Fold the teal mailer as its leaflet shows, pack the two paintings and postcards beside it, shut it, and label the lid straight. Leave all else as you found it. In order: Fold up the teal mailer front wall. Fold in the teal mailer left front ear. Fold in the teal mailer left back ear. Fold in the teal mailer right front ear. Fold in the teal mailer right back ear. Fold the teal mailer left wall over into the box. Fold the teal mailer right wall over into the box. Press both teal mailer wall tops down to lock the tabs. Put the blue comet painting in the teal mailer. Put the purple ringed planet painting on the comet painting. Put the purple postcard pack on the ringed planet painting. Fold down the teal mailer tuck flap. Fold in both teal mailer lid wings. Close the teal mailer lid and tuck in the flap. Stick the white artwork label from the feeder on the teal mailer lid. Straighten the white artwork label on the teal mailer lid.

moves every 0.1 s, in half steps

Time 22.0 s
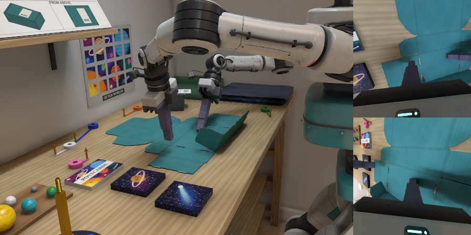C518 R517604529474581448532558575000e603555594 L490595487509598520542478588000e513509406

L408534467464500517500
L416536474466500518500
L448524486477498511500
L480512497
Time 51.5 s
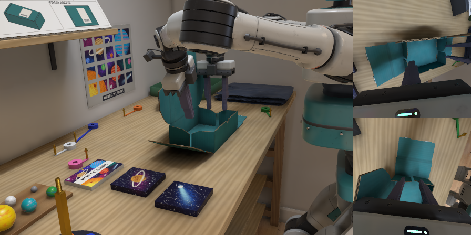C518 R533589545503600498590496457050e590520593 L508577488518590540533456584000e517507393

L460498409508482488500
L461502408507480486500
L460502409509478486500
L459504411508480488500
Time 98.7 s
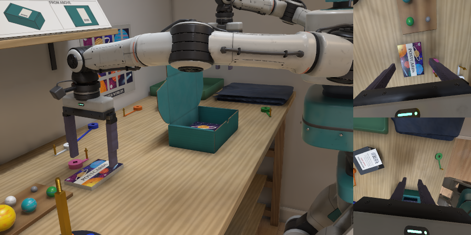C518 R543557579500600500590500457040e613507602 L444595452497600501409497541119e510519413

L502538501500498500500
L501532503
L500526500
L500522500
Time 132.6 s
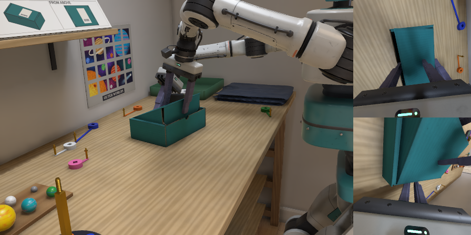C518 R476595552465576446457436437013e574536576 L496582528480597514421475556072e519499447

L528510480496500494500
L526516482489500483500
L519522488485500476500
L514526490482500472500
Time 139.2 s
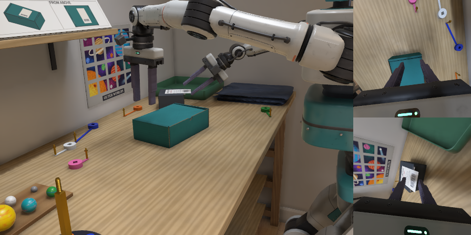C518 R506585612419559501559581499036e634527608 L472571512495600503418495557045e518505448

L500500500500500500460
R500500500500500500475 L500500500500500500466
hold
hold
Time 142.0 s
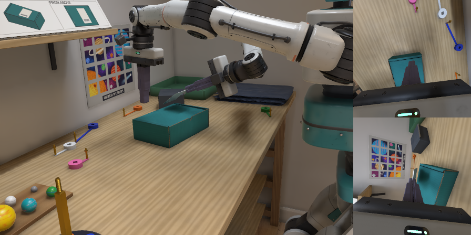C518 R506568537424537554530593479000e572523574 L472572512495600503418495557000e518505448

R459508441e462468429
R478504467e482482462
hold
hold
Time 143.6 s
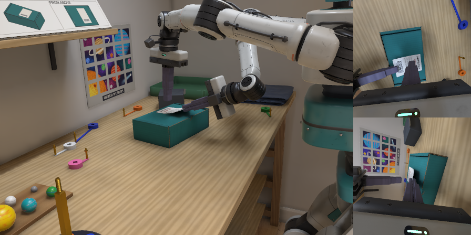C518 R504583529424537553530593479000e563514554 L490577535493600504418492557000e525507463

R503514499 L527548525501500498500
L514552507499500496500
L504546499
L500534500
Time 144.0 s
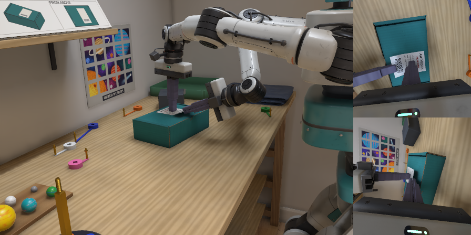C518 R504584529424537553530593479000e562514553 L493586537495600504418494557000e525512465

L498516499
L495514502
L478512513506500508500
L458510528511500517500
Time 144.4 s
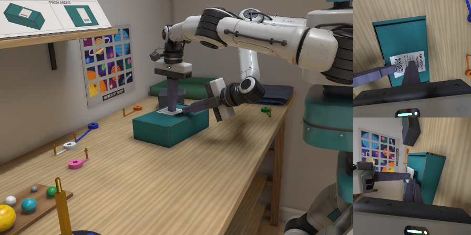C518 R504584530424537554530593478000e563515553 L492587538492599506418490557000e525513465

L446508534513500522500
L451506531512500519500
R507504492 L460506524511500517500
L476506515507500511500
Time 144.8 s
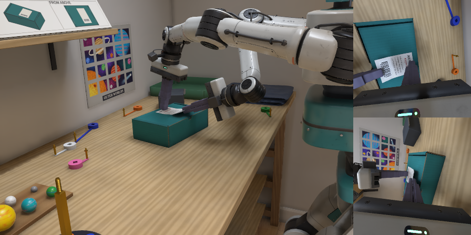C518 R504584529424537554530593479000e562514553 L484586544481597513421477556000e526513466

R503502497 L488492504503500503500
L503480497499500497500
L508482494
hold
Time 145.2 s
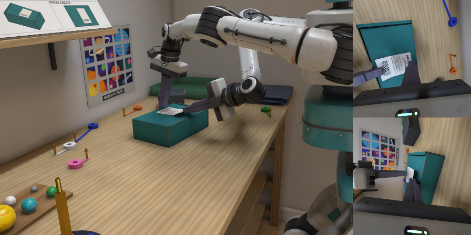C518 R504584529424537553530593479000e562514553 L484584543482597513420478556000e526512466

hold
hold
hold
R500498500500500500511 L518494491496500494500
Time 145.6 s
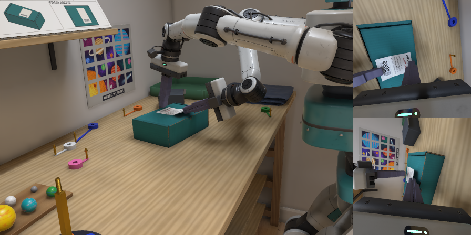C518 R504584529424537554531593479000e562514553 L484584543481597513420477556000e526511465

R503496499 L536492483490500486500
R503494499 L545500474488500481500
R500494500 L547512470486500480500
L531524477490500486500
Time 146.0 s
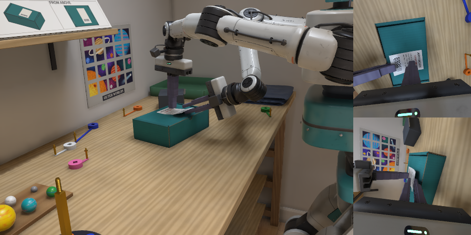C518 R505583529424537554531593479011e563514553 L494584537495600503418494557000e526511465

R500498500 L516528491494500492500
R500498500 L506522496
R503496497 L503514499
R522494487501498498500e499476485
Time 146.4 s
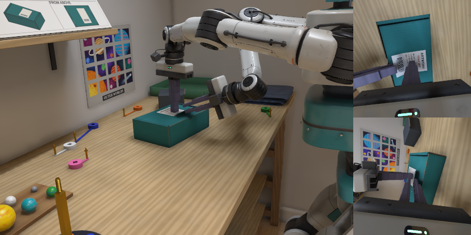C518 R506582528424538553531593478011e563513553 L495587536497600502418496557000e525513466

R540492476499494497500e500466477
R542496472496486492500e505470498
R533506473492480487500e512476521
R526516475491476484500
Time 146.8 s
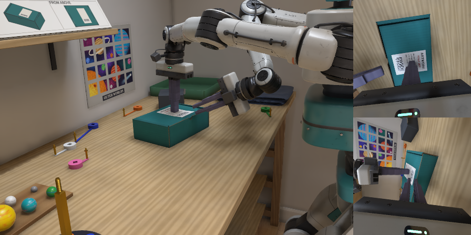C518 R514582522421545542540589479011e564507552 L495587536497600502418496557000e525513466

R523526478494478487500
R510544491496486492500
R496556501
R484544509 L506512496497500497500
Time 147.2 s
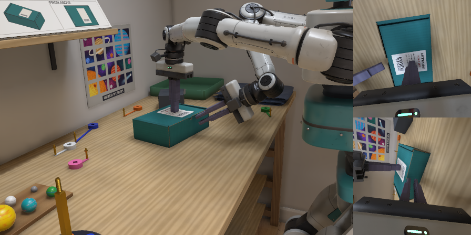C518 R515592520420550534546587481011e564510555 L495587536497600502418496557000e525513466

R481524512 L512512491496500494500
R486508510 L528512480e489484477
L547512468
L554512462
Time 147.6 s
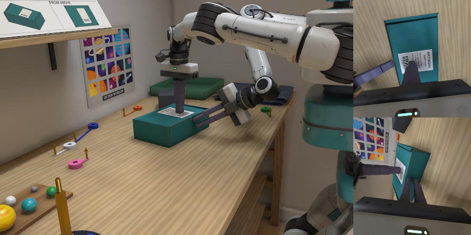C518 R513593521420549534546587481011e564511556 L501588532498600501418498557000e523510461

R497502503 L551510465498502495500
R504498499 L530494477
R510496495 L507476487497500497500
R514494490 L491462495
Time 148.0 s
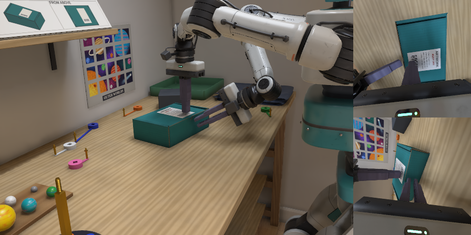C518 R515593521420550534546587481011e564511555 L505584528500600500418500558000e521505455

R517494489 L491462497
R511496493 L492476497
R503498497
hold
hold
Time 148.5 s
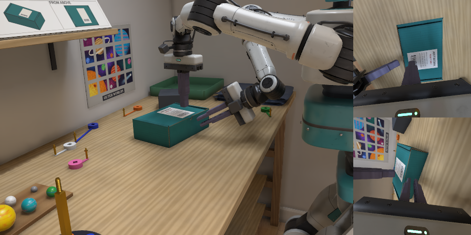C518 R517592519420550534546587481011e563511554 L504580528500600500418500558000e521503455

R506472519492512480529 L480474478500500500540
R514444539483522464500 L463446455500500500540
R521436550479520463500 L458442438500502500540
R524446557482516466500 L461456431500502500540
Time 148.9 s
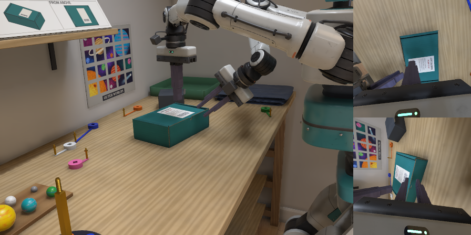C518 R519582526436568536559573466036e572501567 L498571519500600500419500558006e519499447

R528456565486512474500 L461464425500500500540
R530464572488508481500 L464468422500500500533e491476435
R530468576489506483500 L465468420
R532468577489506483500 L467472427
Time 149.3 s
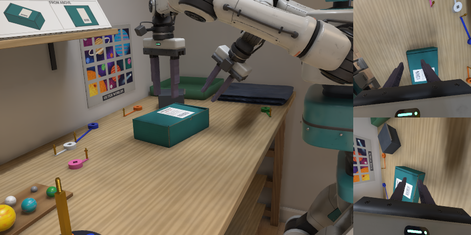C518 R526573542451581532568558455040e589496585 L489564502500600501419499558060e517494432

R531468575490506481500e582492557 L478484454
R528470570491504484500e574494543 L495494485
R518482545495504490500
hold
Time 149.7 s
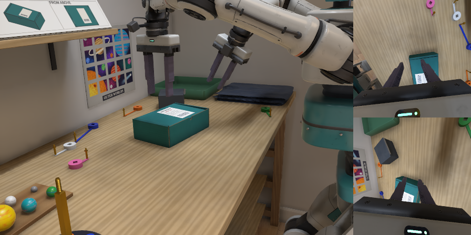C518 R532568555461588527572548449040e604495595 L487561496500600501419500558060e517494427

L498502499
R498502499500500500500
hold
hold
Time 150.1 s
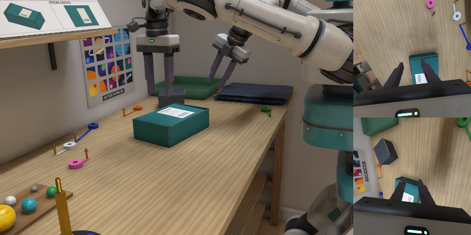C518 R532568555462588527572547449040e604495595 L486562496500600500419500558060e517494427

hold
hold
hold
hold
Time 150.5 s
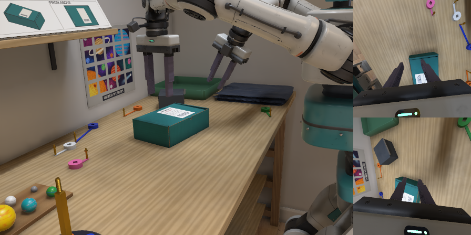C518 R532568555462588527572547449040e604495595 L486562496500600500419500558060e517494427

hold
hold
hold
hold
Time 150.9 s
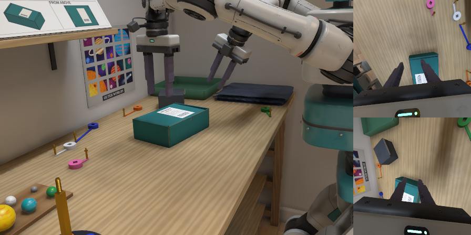C518 R532568555462588527572547449040e604495595 L486562496500600500419500558060e517494427

done
